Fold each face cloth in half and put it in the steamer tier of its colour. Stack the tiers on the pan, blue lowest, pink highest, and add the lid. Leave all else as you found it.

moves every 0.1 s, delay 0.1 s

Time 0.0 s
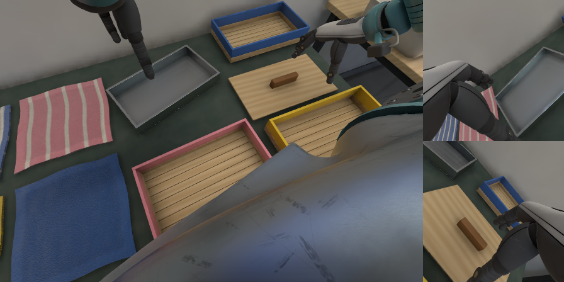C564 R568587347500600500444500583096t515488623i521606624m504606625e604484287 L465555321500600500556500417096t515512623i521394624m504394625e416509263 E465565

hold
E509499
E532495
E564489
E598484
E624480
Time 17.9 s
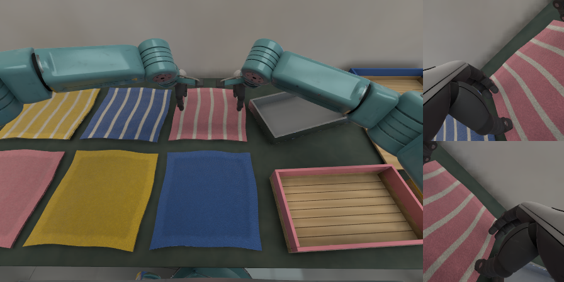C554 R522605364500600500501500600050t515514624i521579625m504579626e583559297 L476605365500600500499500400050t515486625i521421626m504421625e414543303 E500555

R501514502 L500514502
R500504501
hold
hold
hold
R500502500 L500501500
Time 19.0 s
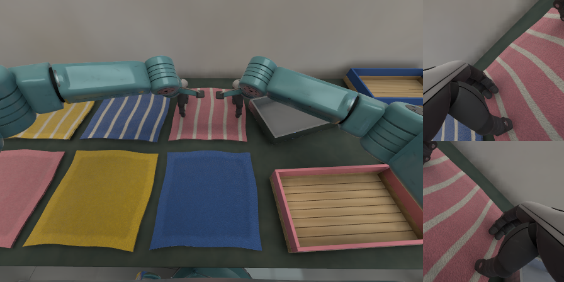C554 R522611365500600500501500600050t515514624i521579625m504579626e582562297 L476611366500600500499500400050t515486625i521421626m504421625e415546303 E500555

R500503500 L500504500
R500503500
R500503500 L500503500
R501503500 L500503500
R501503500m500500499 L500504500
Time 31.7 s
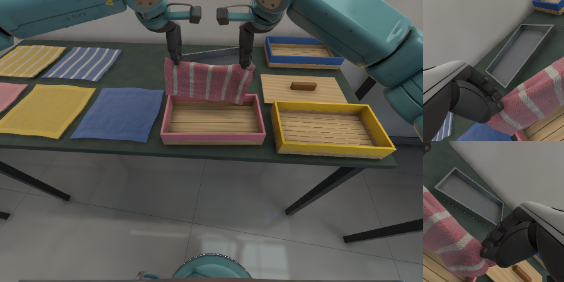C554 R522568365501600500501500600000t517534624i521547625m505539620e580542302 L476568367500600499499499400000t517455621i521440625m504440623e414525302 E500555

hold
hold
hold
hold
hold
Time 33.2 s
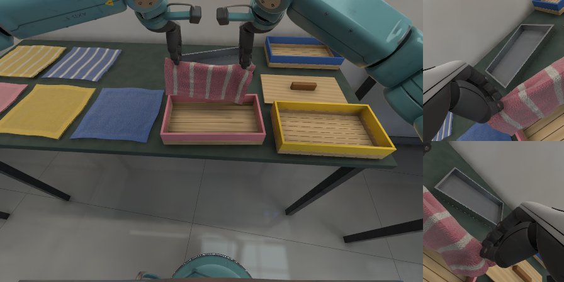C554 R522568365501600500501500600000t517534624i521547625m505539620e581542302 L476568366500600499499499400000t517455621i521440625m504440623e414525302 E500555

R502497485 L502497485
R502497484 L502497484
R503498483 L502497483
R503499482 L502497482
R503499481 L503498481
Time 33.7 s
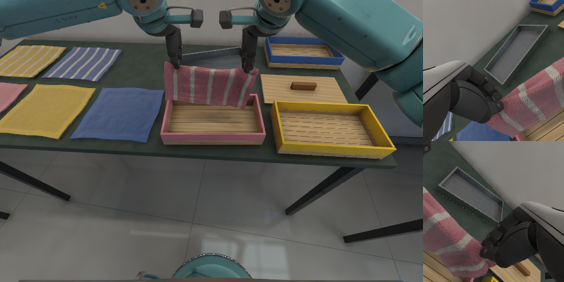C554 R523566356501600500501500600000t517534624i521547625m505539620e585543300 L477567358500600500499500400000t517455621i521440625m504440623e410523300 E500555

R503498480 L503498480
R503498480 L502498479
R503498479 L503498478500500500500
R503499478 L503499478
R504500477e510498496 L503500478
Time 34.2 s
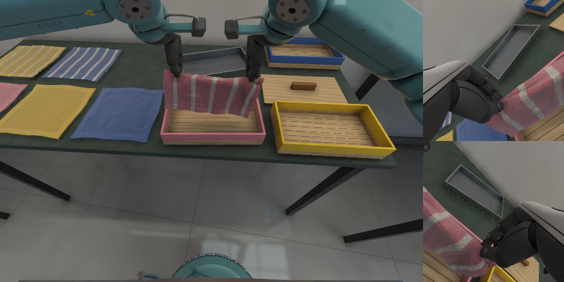C554 R525566347500600501501499600000t517534624i521547625m505539620e589544298 L478566348500600500499500400000t517455621i521440625m504440623e408522299 E500555

R504500477e510493496 L502500477
R503499477e512488495 L503500476
R503500475e512486495 L503500475
R503502474e513486494 L502501474
R501506472e510485495 L501505471
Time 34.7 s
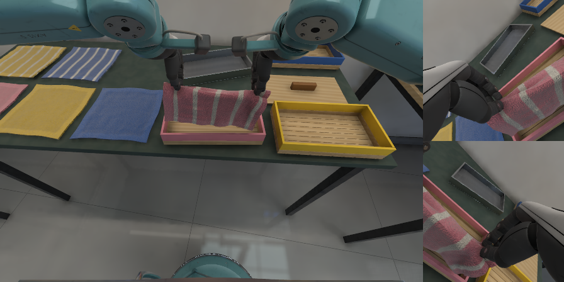C554 R526566333501600501501499600000t517534624i521547625m505539620e596538295 L480566334500600500499500400000t517455621i521440625m504440623e406520298 E500555

R500508471e508489496 L500508470
R500512474499500500500e506497497 L499512473
R500515481e504500498 L499515479500500500500
R499520490501500500500e504500498 L500520488501500500500
R499524498503500500500e502506499 L500524496502500500500
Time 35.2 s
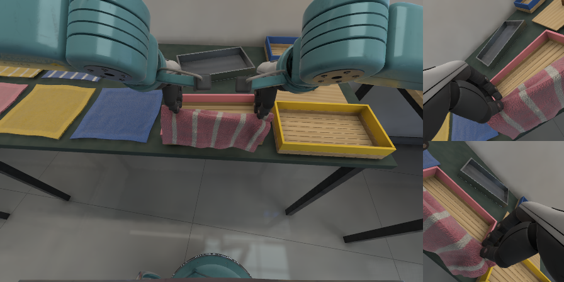C554 R526571321500600500502500600000t517534624i521547625m505539620e598536294 L480570322500600500499500400000t517455621i521440625m504440623e405522298 E500555

R500526502504500500500e504512498 L500526502503501500500
R501526505504500500500 L500527505504501500500
R500522510504500500500 L500522509505500500500
R500518515504500500500 L500518514505500500500
R500514521505500500500 L500515521505500500500
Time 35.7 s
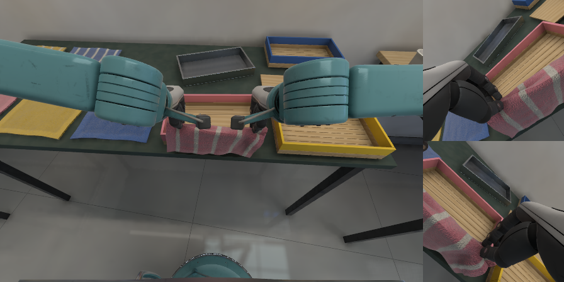C554 R526585323500600508502492600000t517534624i521547625m505539620e599543293 L480584324500600508498508400000t517455621i521440625m504440623e406530300 E500555

R501513525505500500500 L500513525505500500500t502480490
R500512527505500500500 L500512527505500500500
R500511527505500500500 L500511527505500500500
R500509526505500500500 L500510526505500500500
R500509524505499500500 L500509524505500500500
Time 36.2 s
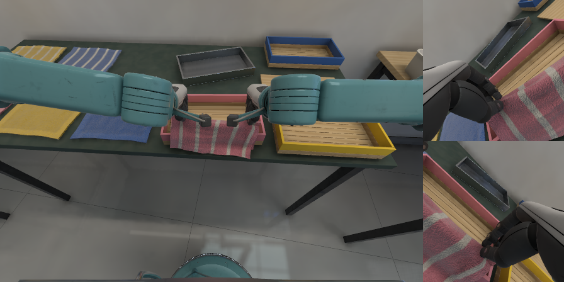C554 R526591337501599516502484599000t517534624i521548625m505539620e598547293 L480591338500599516498516401000t517455621i521440625m504440623e407535300 E500555

R500508522505499500500 L500508523505500500500
R500507521505500500500 L499508522505500500500
R500507521505500500500 L500507521505500500500
R500507521505500500500 L500506521504500499500
R501506520504500501500 L500506520504500499500
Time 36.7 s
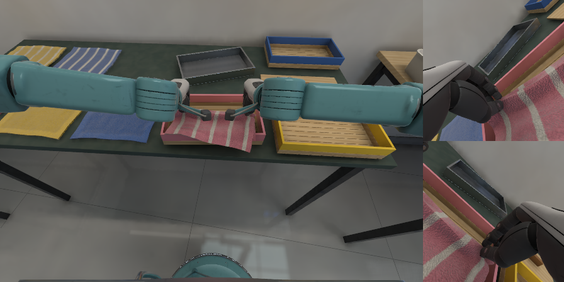C554 R527595348501597524501476597000t517535624i521548625m505539620e597550293 L480595349500597524498524403000t517455621i521440625m504440623e409538301 E500555

R500505519504500501500 L500506519505500500500
R500505517505500500500 L500505518505500500500
R500505516505500500500 L500504517505500500500
R500504516505500500500 L500504515504500500500
R500503515504500500500e496501502 L500504514504500500500
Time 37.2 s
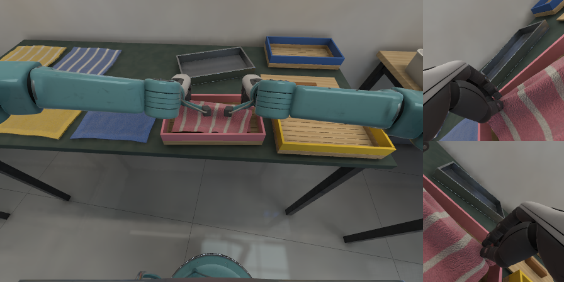C554 R527598359501595532501468595000t517535624i521548625m505539620e595553294 L480598360500595532498532405000t517454621i521440625m504440623e411541302 E500555

R500503513504500500500e497500502 L500503514504500500500
R500502511504500500500 L500502512504500500500
R500502507 L500501507
hold
hold
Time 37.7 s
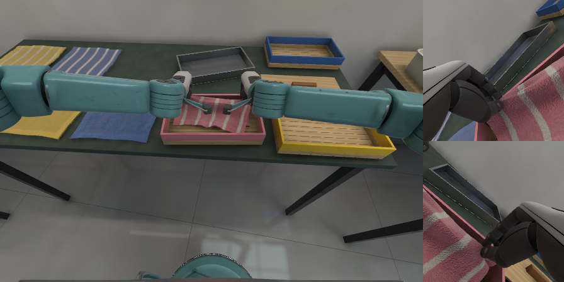C554 R527599365501593537501463593000t517535624i521548625m505539620e593553295 L480599366501593537498537407000t517454621i521440625m504440623e412543302 E500555

hold
R501501499 L500501499
R501503498 L499503497
R500504496 L499505496
R500504496 L500505497501499500500
R500505497 L500505498
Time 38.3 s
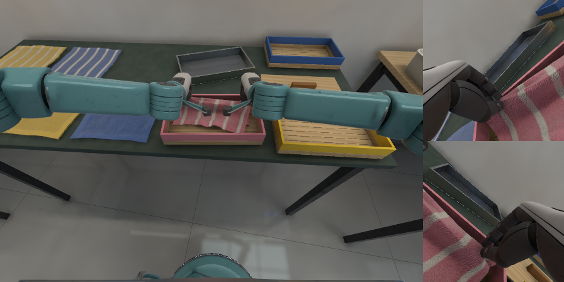C554 R527600364501593537501463593000t517535624i521548625m505539620e593554294 L480600365501593537498537407000t517454621i521440625m504440623e412543302 E500555

R500505497 L500505497
R500505497500500501500 L500505497
R500505498 L500505497
R500506498 L500505498
R500506498 L500506499
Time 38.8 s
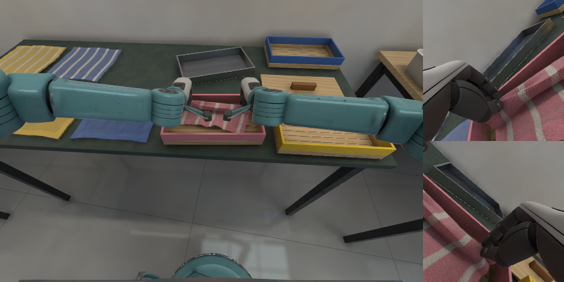C554 R527603362500593537502463593000t517535624i521548625m505539620e594556293 L480603363500593538499538407000t517454621i521440625m504440623e412545302 E500555

R500505499 L500506499
R500505499 L500506499
R500506499 L500505499e501499501
R500506499 L500506499e501499501
R500506499 L500506499e501500500
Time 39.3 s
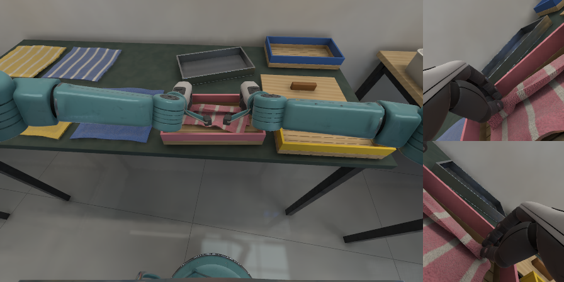C554 R527606362500593537502463593000t517535624i521548625m505539620e594558293 L480606362500593538499538407000t517454621i521440625m504440623e413546302 E500555

R500506499 L500506500e501499500
R500506500 L500506500e502497501
R501506500 L500506500e501497501
R501504500 L499504500e501498501
Le500499500
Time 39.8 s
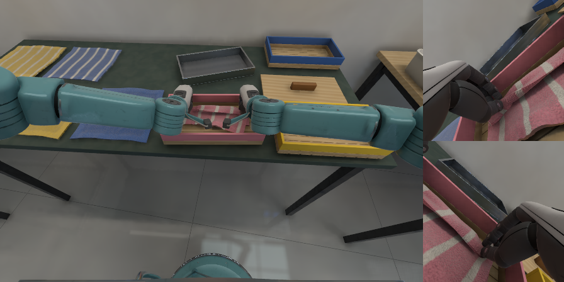C554 R527608361500593537502463593000t517535624i521548625m505539620e593559293 L480609362501592538499538408000t517454621i521439625m504440623e414545303 E500555

hold
R500500500 L500500500
hold
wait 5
R501501501t501524490i498484492m500501501 Lt501485493i499517493m500503499
Rt500511496i499499498m499513504 Lt499499499i499507497m500499500
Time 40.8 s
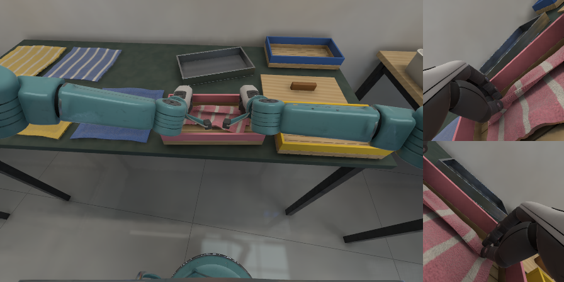C554 R527608362500593537502463593000t516535624i521548625m505539621e593559293 L480609362500593538499538407000t517454621i521439625m504440623e414545303 E500555

Rt499496500i500514501m498524505 Lt498515503i500497500m500494502
Rt499490501i500517501m499524505 Lt498519503i500493500m500493502
Rt499488501i500518500m500514501 Lt498521503i500492500m500493501
Rt499488501i500511500m501509500 Lt499518502i500494500m500497501
Rt499489501i500504500 Lt499516502i500498500
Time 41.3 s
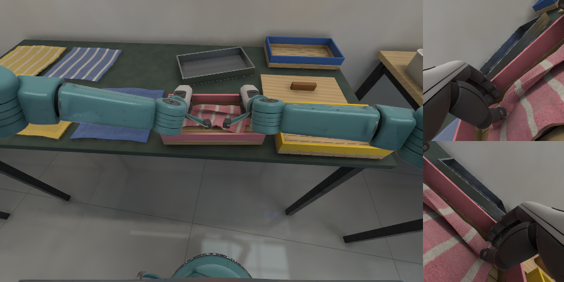C554 R527608362500593537502463593021t516530624i521568625m504564625e593559293 L480608363500592538499538408021t516469623i521433625m504433625e414545303 E500555

Rt499490501 Lt499514502
Ri500499500 Lt499513501i500501500
Rt498492501 Lt499512501
Lt499512502
Rt498492502 Lm499499500
Rm500502501
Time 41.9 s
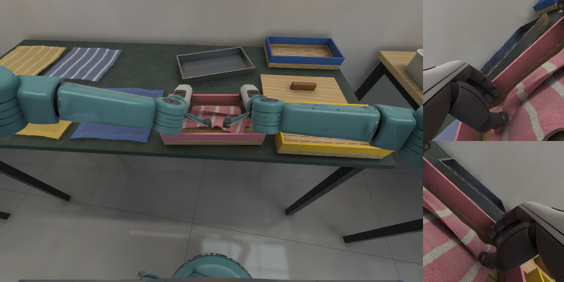C554 R527608362500593537502463593026t516526624i521568625m504566625e593559293 L480608363500592538499538408026t515474624i521433625m504433625e414545303 E500555

Lm499498500
Lm500498500
hold
Lt499510501
Rm500502500
Rt498493501
R500498500499500500500 L499500500498501500500
R499491500496500499500m499503501 L500493500495501500500t498510502
R499483500493500499500 L500486500493500500500t498509502
R499477500492499500500t498497500 L500480500492500500500t498504501
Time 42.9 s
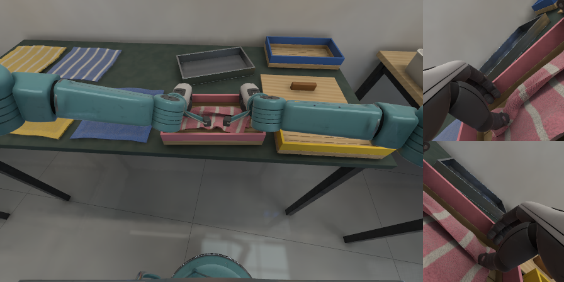C554 R527605361501594534502466594031t515521625i521568625m504568626e593556294 L480606362501594534499534406033t515481625i521433625m504432625e413542303 E500555

R500475499491499500500t500503500m500499500 L500476500491501500500t500498500
R500476498490500500500t501506499m501498499 L500476499490501500500t501492499m500501500
R499477497489500500500 L500477497489500500500t501491498
R499478496489500500500t501504499e497480505 L500478496489500500500
R500480495490500500500 L500479495490500500500
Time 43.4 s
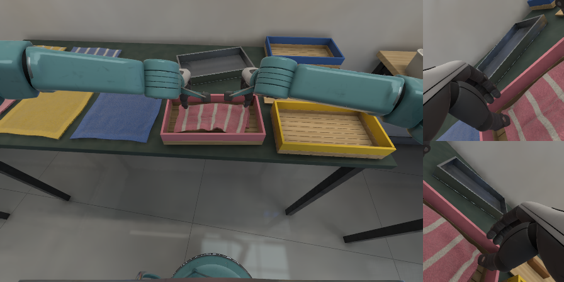C554 R527594360500598518501482598028t514524625i521568625m504568625e593549296 L480595361501598518498518402030t514477625i521433625m504432625e413533303 E500555

R500483494491500500500 L500482494490500500500
R500486494492500500500 L500485494491500500500
R500489495492500500500 L500488495492500500500
R500493497495500500500 L500492497495500500500
hold
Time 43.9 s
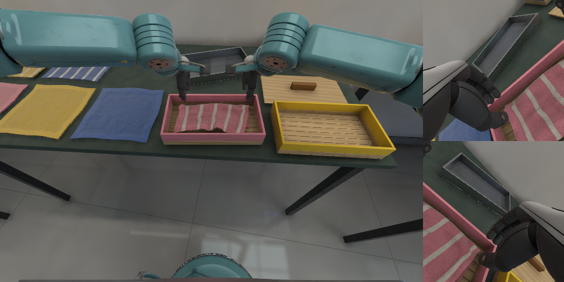C554 R526586356500600502501498600026t515526624i521568625m504568625e592542297 L480586357501600501498501400026t515474624i521433625m504433625e413527302 E500555

hold
Ri500499500
R500500499499497500500t501502500i500498500
R500500497499494500500t501506499i500496499m500498500
R501501497499492501500t500502500i500499500m500499500
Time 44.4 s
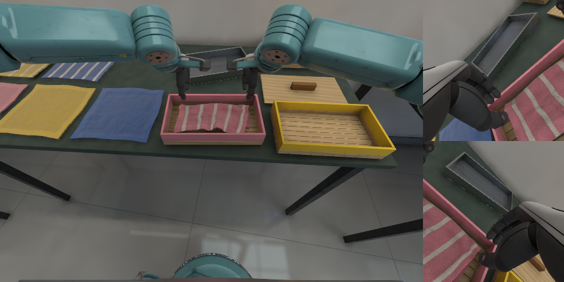C554 R526585355500600500497500600024t515528624i521566625m504567625e593541297 L480586357500600500498500400026t515474624i521433625m504433625e413526302 E500555

R501501497499491501500t500499500
R501501496499490501500
R500500495499489501500
R500500495499488501500
R500500495499487501500
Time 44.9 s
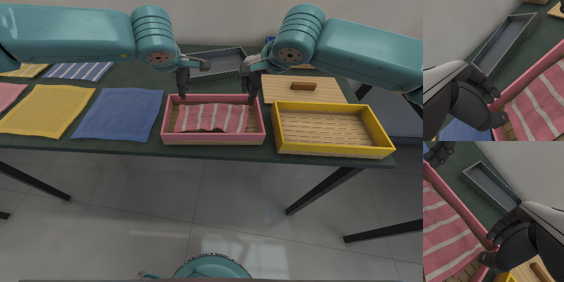C554 R527585353499600498478502598024t515527624i521566625m504566625e597542294 L480586357500600500498500400026t515474624i521433625m504433625e413526302 E500555

R500501496499487501500
R500501496499486501500
R500501495499486501500e507498496
R500500494499486502500
R499500494499485502500
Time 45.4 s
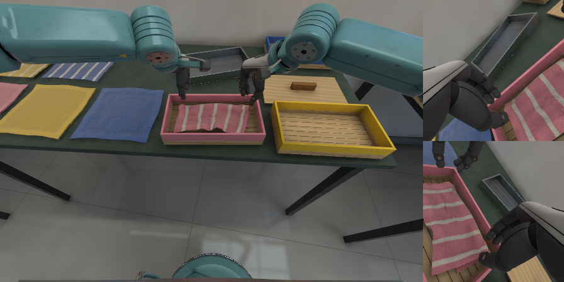C554 R526585350497600496454503589024t515527624i521566625m504566625e601542292 L480586357500600500498500400026t515474624i521433625m504433625e413526302 E500555

R499501495498484501500
R499502495498484501500
R498502494498484501500
R498502494499484501500
R498502494499484502500
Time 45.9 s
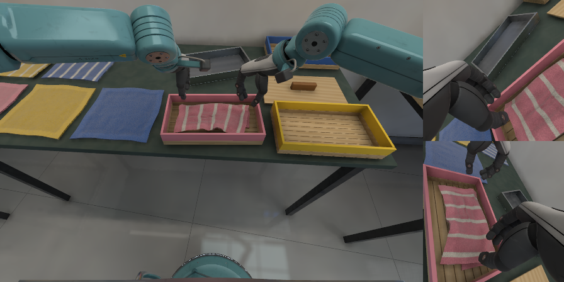C554 R526586348497600492432504574024t515527624i521566625m504566625e602543291 L480585357500600500498500400026t515474624i521433625m504433625e413526302 E500555

R498502494498484502500
R498502494498484501500
R498503494499484501500
R498503494499485501500
R499503495499485501500
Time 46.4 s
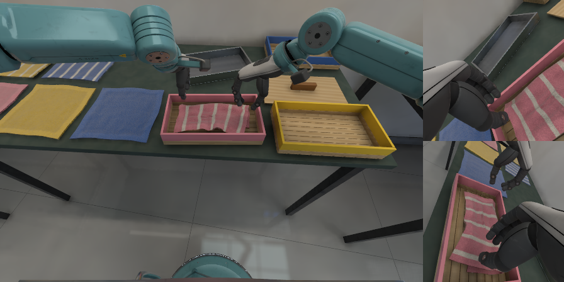C554 R524587344497599489413503548024t515527624i521566625m504566625e600547292 L480585357500600500498500400026t515474624i521433625m504433625e413526302 E500555

R498503495498485501500
R498504494498485501500e493501504
R498503495499486501500
R498503495499487501500
R498504495499487501500
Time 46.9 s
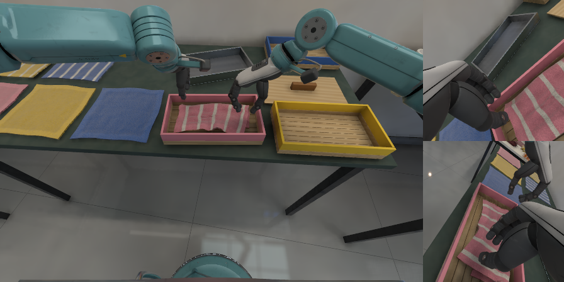C554 R523589341499599486403502524024t515527624i521566625m504566625e597548294 L480586357500600500498500400026t515474624i521433625m504433625e413526302 E500555

R498504496499488501500
R498504496499489501500
R498506496499492500500
R499510497499494500500
R499517497
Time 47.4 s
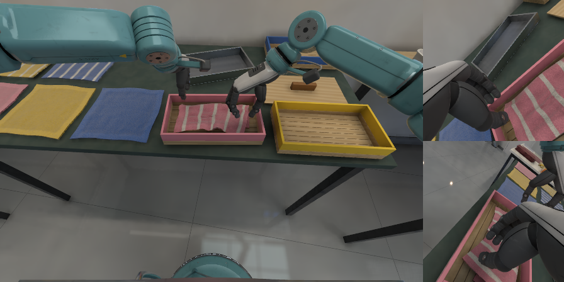C554 R523592339500599484400501507024t515527624i521566625m504566625e594550295 L480586357500600500498500400026t515474624i521433625m504433625e413526302 E500555

R499521497
R499516498
hold
hold
hold
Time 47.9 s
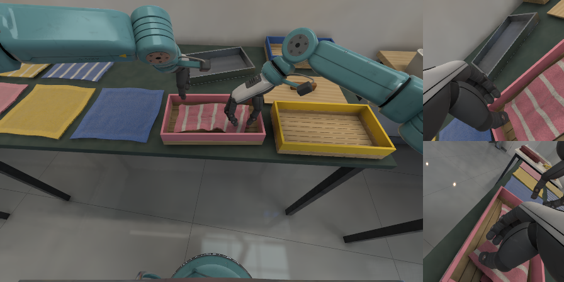C554 R522598338500599484400501505024t515527624i521566625m504566625e593554295 L480586357500600500498500400026t515474624i521433625m504433625e413526302 E500555

R500501500
R500503500
R500505500
R500506500
R500506500
R500506500
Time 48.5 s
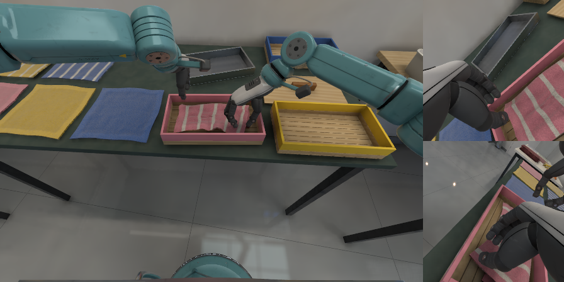C554 R522601338500599484400501506024t515527624i521566625m504566625e593555294 L480586357500600500498500400026t515474624i521433625m504433625e413526302 E500555

R500506500
R501506500501500500500
R501506500
R500506500
R500506500
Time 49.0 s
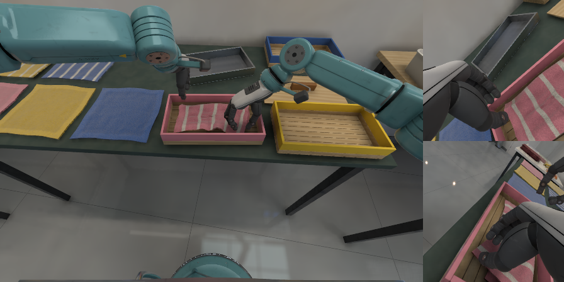C554 R522604338500599485400501505024t515527624i521566625m504566625e593557294 L480586357500600500498500400026t515474624i521433625m504433625e413526302 E500555

R500506500
R500506500
R500506499
R500506499
R500506500e501499500
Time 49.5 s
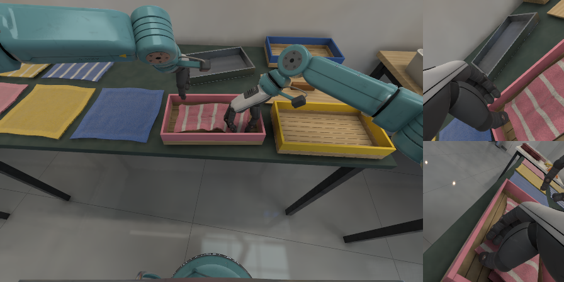C554 R522607338500599485400501506024t515527624i521566625m504566625e593558293 L480586357500600500498500400026t515474624i521433625m504433625e413526302 E500555

R500506500
hold
hold
hold
R500501500
hold
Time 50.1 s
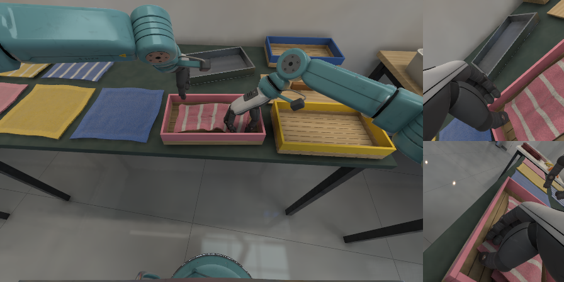C554 R522609338500599485400501506024t515527624i521566625m504566625e593558293 L480585357500600500498500400026t515474624i521433625m504433625e413526302 E500555

R500501500
R500501500
R500502500
R500503500
R500503499
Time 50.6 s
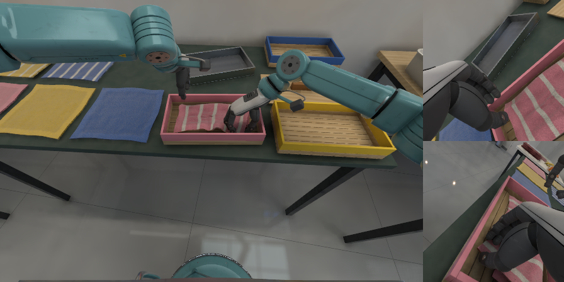C554 R522610338500599485400501506024t515527624i521566625m504566625e593558293 L480585357500600500498500400026t515474624i521433625m504433625e413526302 E500555

R500502499
R500502500
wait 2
Ri500499500
Rt500504500i500495500m500496501
hold
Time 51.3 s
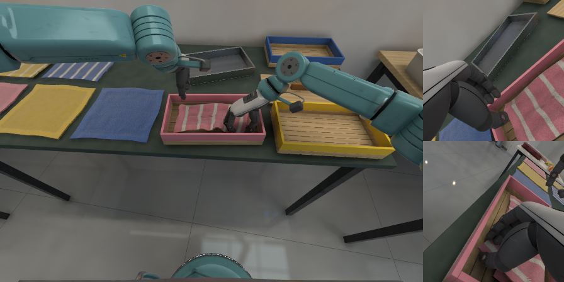C554 R522610338500599485400501506024t515527624i521566625m504566625e593559293 L480585357500600500498500400026t515474624i521433625m504433625e413526302 E500555

Rt500504500i500495500m500496500
Rt500504500i500495500m500495500
Rt500504500i500495500m500495500
R501502500t500504500i500494500
Rt500504500i500494500m500495500
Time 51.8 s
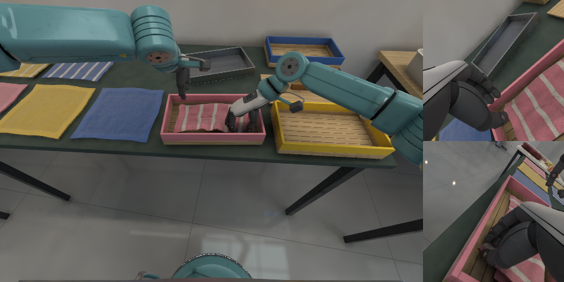C554 R522610338500599485400501505011t515533624i521558626m504559625e593559293 L480585357500600500498500400026t515474624i521433625m504433625e413526302 E500555

Rt500504500i500494500m500496500
Rt500504500i500494499m500496500
R500502499t500505500i500494498m500496500
Rt500505500i500495499m500496501
Rt500506499m500496500
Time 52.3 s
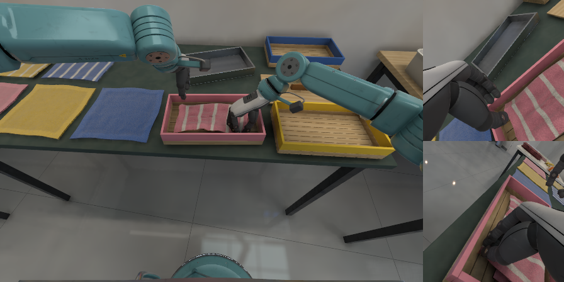C554 R522610338500599485400501506000t515536625i521549625m504554625e593559293 L480585357500600500498500400026t515474624i521433625m504433625e413526302 E500555

R501502500t500506500m500501500
Rt501513496i500496498m500496498
Rt502524491i499489495m500492496
Rt503532484i498482491m500488494
R500502500
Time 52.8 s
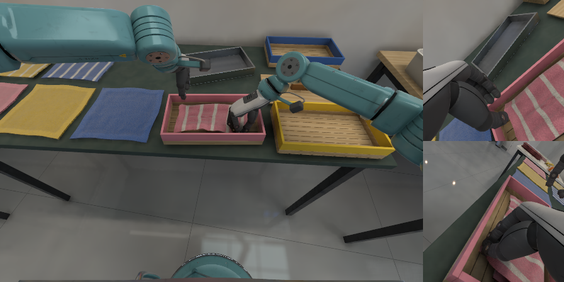C554 R522610338500599485400501505000t515540625i522547624m504553625e593559293 L480585357500600500498500400026t515474624i521433625m504433625e413526302 E500555

Rt504530485
hold
Rm503489495
hold
hold
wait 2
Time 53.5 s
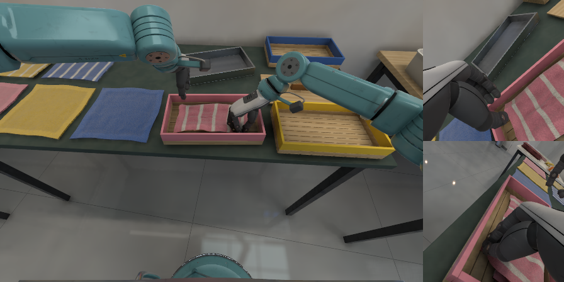C554 R522610338500599485400501506000t514541624i521547624m503553625e593559293 L480585357500600500498500400026t515474624i521433625m504433625e413526302 E500555

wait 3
R500496500
R501491501
R501487502
R501484502499499501500
R501481504
R502481505
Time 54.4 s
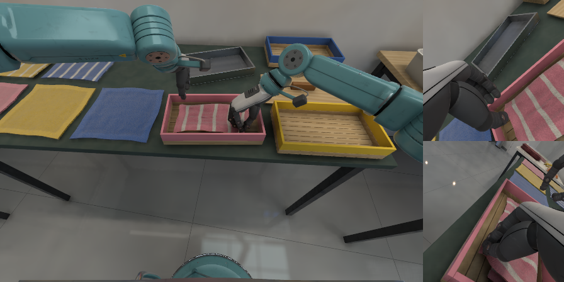C554 R523604338499599484400500505000t514541624i521547624m504553625e593556294 L480585357500600500498500400026t515474624i521433625m504433625e413526302 E500555

R503481507
R505482508
R505483509
R505485509
R504487509
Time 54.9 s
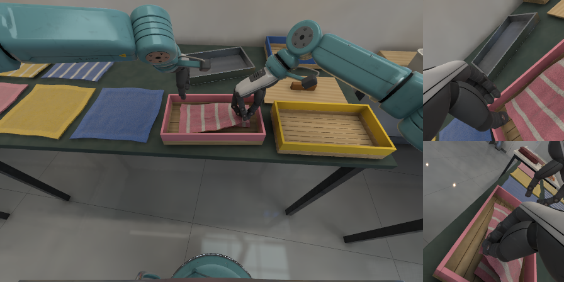C554 R525595342499599484400500505000t514541624i521547624m504553625e592551296 L480585357500600500498500400026t515474624i521433625m504433625e413526302 E500555

R504490508
R503494504
hold
R500500500
hold
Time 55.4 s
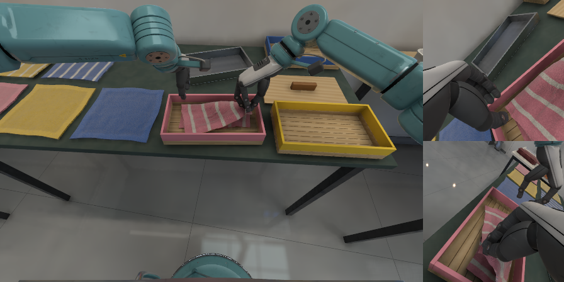C554 R526591345499599484400500505000t514541624i521547624m504553625e591550297 L480585357500600500498500400026t515474624i521433625m504433625e413526302 E500555

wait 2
L489497501500504500500t500499500i500501500m500501500
L477493502500508500500t501498500
L467490503500510500500t500499500
R500500500 L462488503500512500500t501497500i500502500m500501500
L459487503500514500500t501492498i500505499m500503499
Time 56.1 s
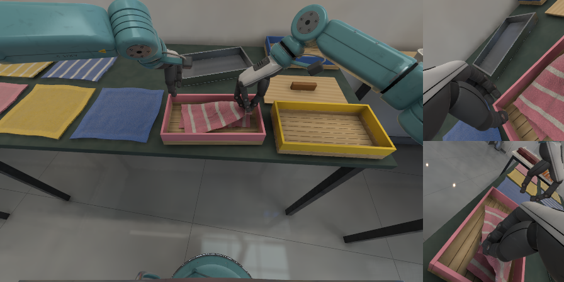C554 R526591345499599484400500505000t514541624i521547624m504553625e591550297 L470582358500600500486500401024t515473624i521434625m504433625e401525296 E500555

L457487504500514500500t500500501i500500501m501500500
L458488504500514500500i500498500m500499500
L460488504500513500500t499505501
L465489503500511500500t500502500i500499500
L472491502500509501500
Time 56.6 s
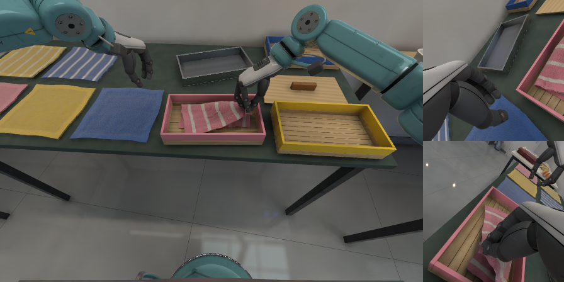C554 R526591345499599484400500505000t514541624i521547624m504553625e591550297 L448576360500600500463500407024t515472625i521434625m504434625e386526285 E500555

L484496501500506501500
hold
hold
L500500500
hold
